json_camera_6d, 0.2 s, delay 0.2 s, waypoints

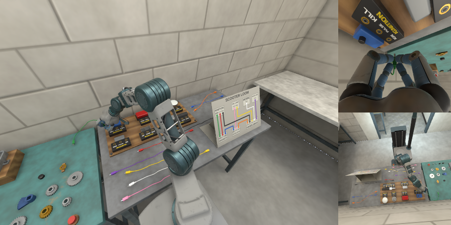R -410 78 801, -61 50 61, -67 9 -74, 17, tips 0 -16 156, 15 0 156, 0 19 157, -19 0 157. Base. Head -28 42. Camera 1555, 0 -74 -67
{"arm": {"position": [-0.410, 0.078, 0.801], "rotation": [0.422, 0.863, -0.277, -0.667, 0.090, -0.739], "gripper": 0.017, "thumb": [0.000, -0.016, 0.156], "index": [0.015, 0.000, 0.156], "middle": [0.000, 0.019, 0.157], "ring": [-0.019, 0.000, 0.157]}, "base": [0.000, 0.000, 0.000], "head": [-0.483, 0.740]}

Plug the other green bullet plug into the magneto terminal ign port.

{"arm": {"position": [-0.393, 0.080, 0.822], "rotation": [0.424, 0.855, -0.298, -0.683, 0.087, -0.725], "gripper": 0.002, "thumb": [0.000, -0.017, 0.156], "index": [0.016, 0.000, 0.156], "middle": [0.000, 0.015, 0.156], "ring": [-0.015, 0.000, 0.156]}, "base": [0.000, 0.000, 0.001], "head": [-0.483, 0.740]}
